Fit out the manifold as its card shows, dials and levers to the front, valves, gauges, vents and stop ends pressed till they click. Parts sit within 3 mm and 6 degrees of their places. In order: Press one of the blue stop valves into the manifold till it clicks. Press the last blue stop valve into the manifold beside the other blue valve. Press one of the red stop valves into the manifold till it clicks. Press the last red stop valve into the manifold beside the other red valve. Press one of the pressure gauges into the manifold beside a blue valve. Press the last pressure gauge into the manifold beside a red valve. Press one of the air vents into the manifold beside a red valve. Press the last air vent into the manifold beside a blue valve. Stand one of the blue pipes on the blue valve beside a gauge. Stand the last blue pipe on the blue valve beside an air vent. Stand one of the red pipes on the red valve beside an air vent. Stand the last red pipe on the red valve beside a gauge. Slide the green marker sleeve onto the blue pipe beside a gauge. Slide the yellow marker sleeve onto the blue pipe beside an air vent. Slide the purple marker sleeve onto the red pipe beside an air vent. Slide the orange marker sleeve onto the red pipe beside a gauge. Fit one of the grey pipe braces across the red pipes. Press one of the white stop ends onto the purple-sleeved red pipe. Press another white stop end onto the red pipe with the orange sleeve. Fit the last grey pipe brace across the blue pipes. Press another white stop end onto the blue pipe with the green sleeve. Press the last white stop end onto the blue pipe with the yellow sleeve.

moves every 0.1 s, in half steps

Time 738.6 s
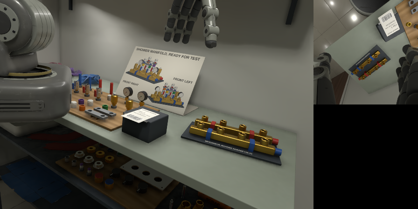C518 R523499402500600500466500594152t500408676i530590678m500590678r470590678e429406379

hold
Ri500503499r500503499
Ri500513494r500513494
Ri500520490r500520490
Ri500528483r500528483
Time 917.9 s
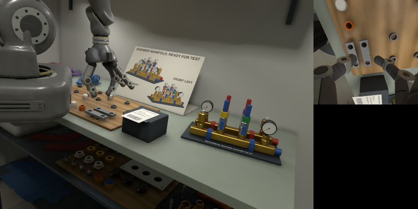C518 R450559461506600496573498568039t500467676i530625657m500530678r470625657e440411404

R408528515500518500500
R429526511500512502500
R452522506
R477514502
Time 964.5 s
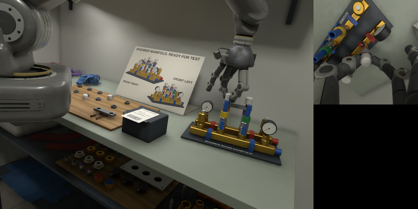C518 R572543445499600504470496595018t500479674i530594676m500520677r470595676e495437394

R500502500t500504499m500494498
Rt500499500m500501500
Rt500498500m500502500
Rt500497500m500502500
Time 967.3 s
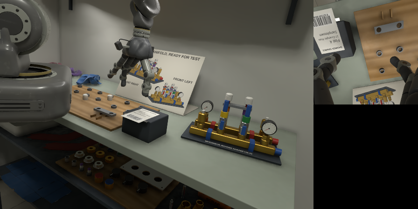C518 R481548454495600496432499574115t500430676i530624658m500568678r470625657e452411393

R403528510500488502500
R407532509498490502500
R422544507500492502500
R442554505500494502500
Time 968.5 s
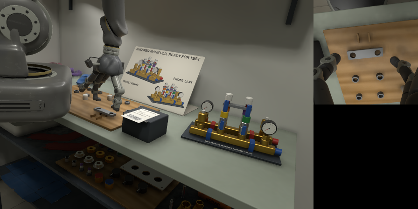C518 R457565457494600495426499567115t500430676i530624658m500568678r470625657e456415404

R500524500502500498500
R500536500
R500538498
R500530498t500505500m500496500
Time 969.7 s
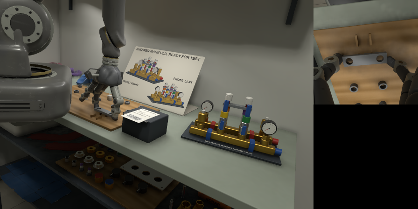C518 R457575457495600496426499567097t500436676i530622660m500556678r470621660e461420412

R500502500t500518499i500491507m500478498r500492506
Ri500492506m500478498r500492506
Ri500494504r500492506
Rt500516500i500497502m500477498r500492505
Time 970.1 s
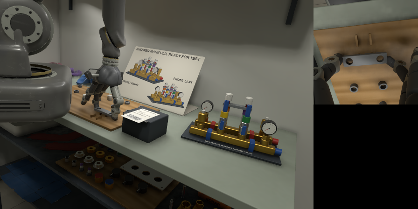C518 R457575457495600496426499567095t500437676i530608670m500556678r470612667e461420412

R500488500r500492505
R502466498r500493504
R515442494r500492504
R534426489
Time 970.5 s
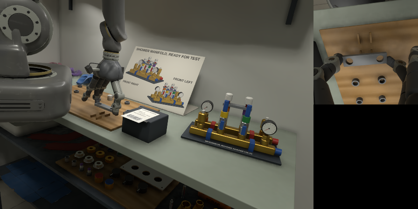C518 R458570456495600496426499567095t500437676i530605672m500556678r470604672e457416405

R555424485500498500500r500494503
R572430479r500494502
R585440476500496502500
R592450473
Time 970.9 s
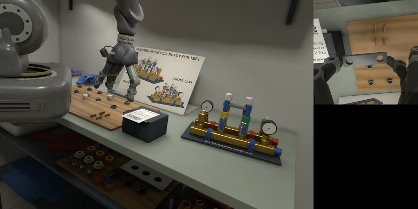C518 R473553452495600497424498565095t500437676i530605672m500556678r470595676e451411393

R596458473498496500500
R598464472498496500500
R600468472498496500500
R600472470498494500500
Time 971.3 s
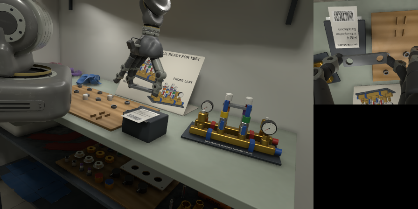C518 R495544445494600496422498563095t500437676i530605672m500556678r470594676e453411388

R600472470498494498500
R598472472500496498500
R598472472500496500500
R600472470498494500500
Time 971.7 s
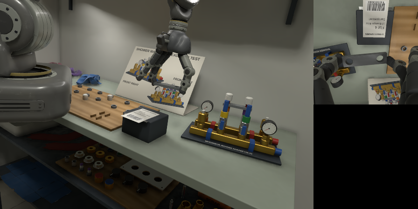C518 R517538439494600496420498560095t500437676i530605672m500556678r470594676e461413386

R600472470498494498500
R598474472500496498500
R598474472500496498500
R598476470500496498500
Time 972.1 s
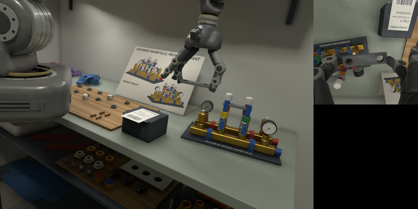C518 R539532432495600496417498556095t500437676i530605672m500556678r470594676e471418384

R598480472498496500500
R600484470498496500500
R600496472500496498500
R594512473500496498500
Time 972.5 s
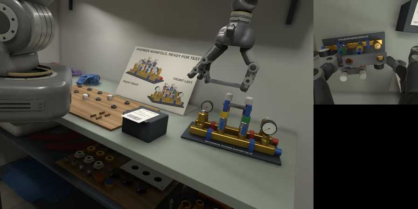C518 R561528426495600495415498553095t500437676i530605672m500556678r470594676e484426383

R572528479
R540540490
R513532496
R500514498
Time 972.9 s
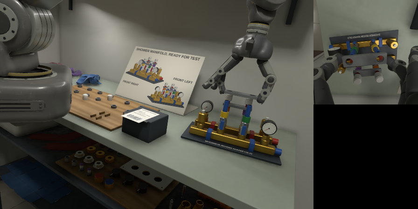C518 R572535422495600495415498552095t500437676i530605672m500556678r470594676e492433383

R500502500
hold
hold
R498502502
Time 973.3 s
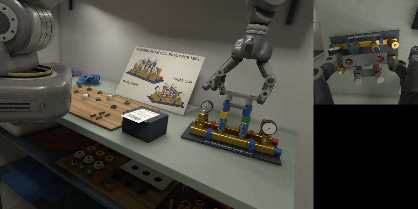C518 R572536422496600495415499553095t500437676i530605672m500556678r470594676e492433383

R498506502
R498510502
R498510500
R500510500
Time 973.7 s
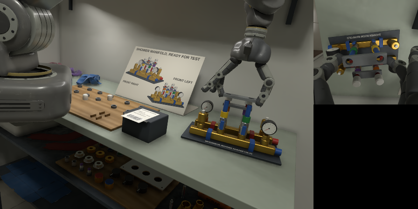C518 R571538423496600495415499552095t500437676i530605672m500556678r470594676e493433383

R500510500
R500510500
R500508500
R500508500
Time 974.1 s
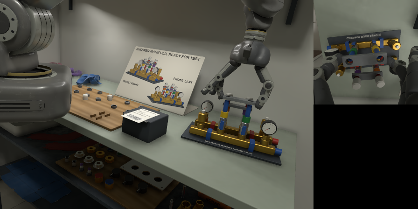C518 R571540423496600495415499553095t500437676i530605672m500556678r470594676e493434383

R500510500
R500510500
R500508500
R500508500
